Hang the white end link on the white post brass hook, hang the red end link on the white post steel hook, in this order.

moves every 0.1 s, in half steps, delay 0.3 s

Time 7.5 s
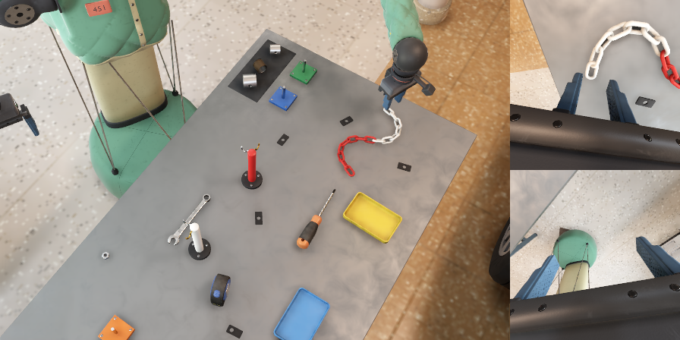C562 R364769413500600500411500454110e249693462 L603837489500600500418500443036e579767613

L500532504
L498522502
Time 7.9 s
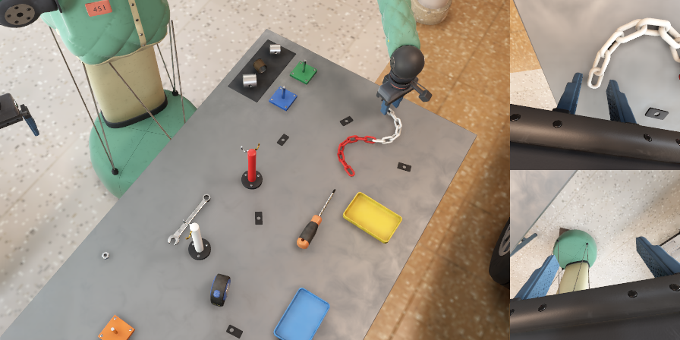C562 R364769413500600500411500454110e249693462 L603847490500600501418501443036e580769612

hold
hold
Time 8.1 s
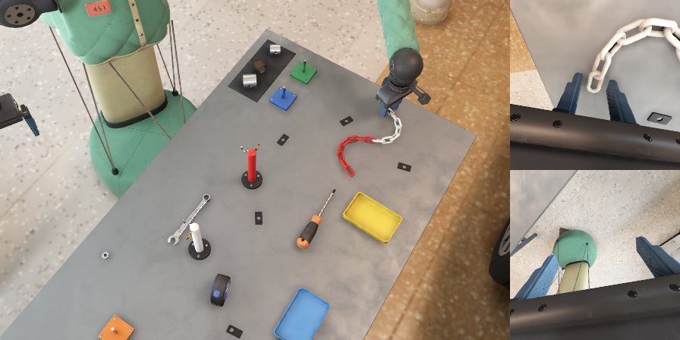C562 R364769413500600500411500454110e249693462 L603849490500600501418501443036e580769612

L498496502498500500464
hold
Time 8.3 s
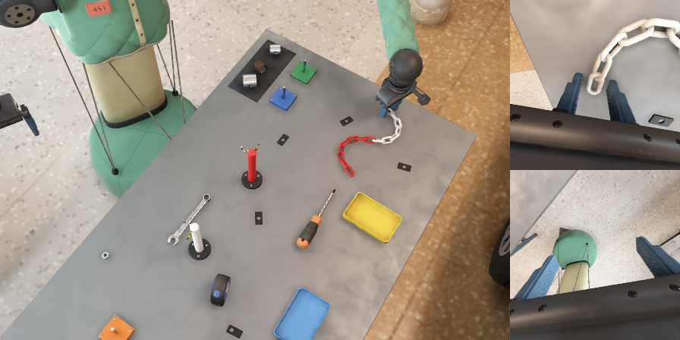C562 R364769413500600500411500454110e249693462 L603849490500600501418501443036e580769612

hold
hold
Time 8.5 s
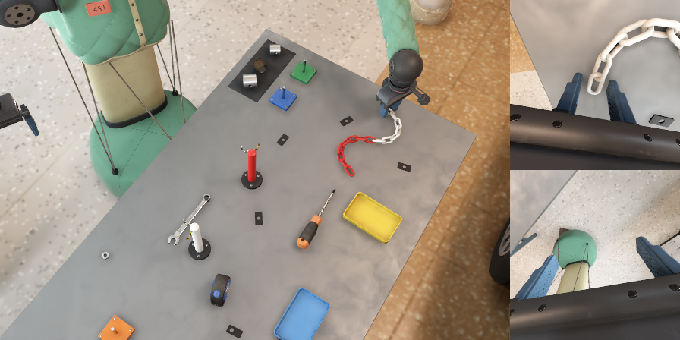C562 R364769413500600500411500454110e249693462 L603849490500600501418501443036e580769612

L498498500
hold
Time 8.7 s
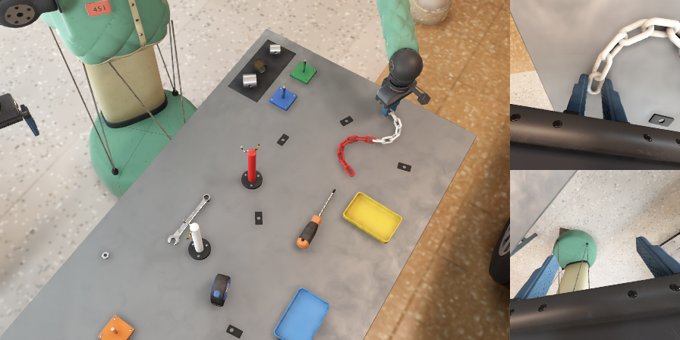C562 R364769413500600500411500454110e249693462 L603849490500600500418500443020e579769612

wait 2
L493472495
L488446486500502500500
L484432480500504500500e503480478
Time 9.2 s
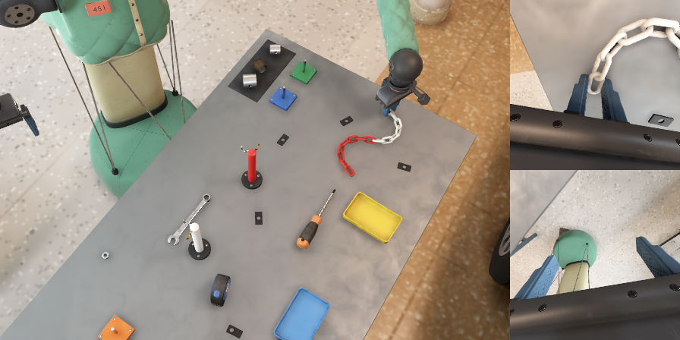C562 R364769413500600500411500454110e249693462 L603849490500600500418500443020e579769612

L483432478502506500500
L479424471500506500500
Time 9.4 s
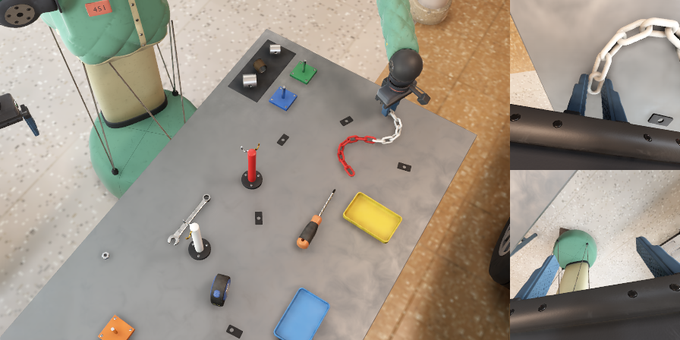C562 R364769413500600500411500454110e249693462 L603848490500600500418500443020e579769612

L476420469500506500500
L472404462500506500500
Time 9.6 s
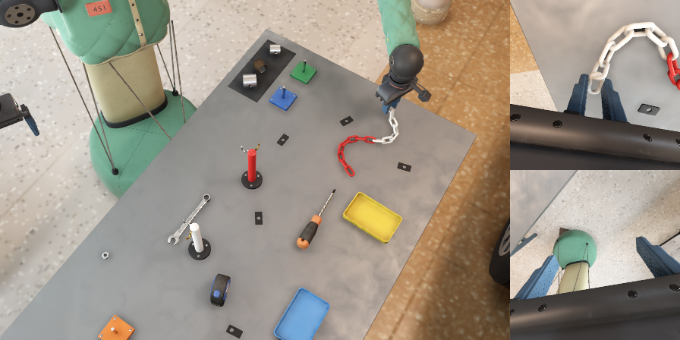C562 R364769413500600500411500454110e249693462 L601841488500600500417500444020e580768611

L470398460500506500500
L467394456500508500500
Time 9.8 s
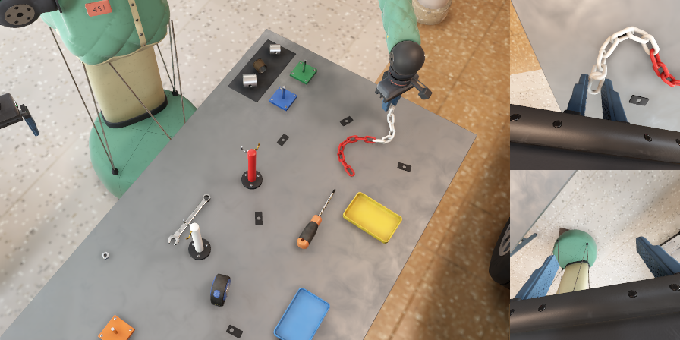C562 R364769413500600500411500454110e249693462 L600834485500600500416500446020e580766609

L465394454500508500500e505466442
L465396454500506500500e503462442
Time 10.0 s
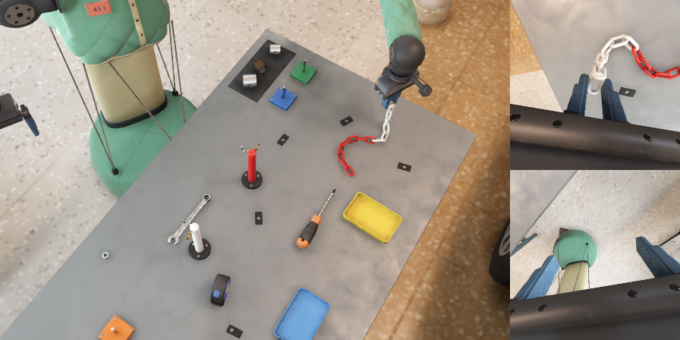C562 R364769413500600500411500454110e249693462 L597825481500600500415500448020e580764606

L465394452500506500500e501460440
L465396454500508500500e499462437
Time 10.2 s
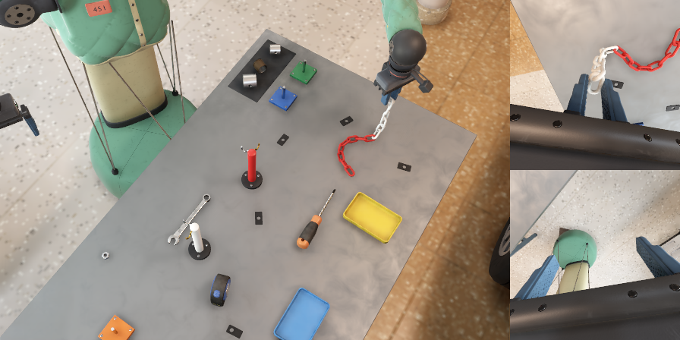C562 R364769413500600500411500454110e249693462 L594814476500600500413500450020e581761602

L465394454500508500500e498460435
L467394454500508500500e496458433
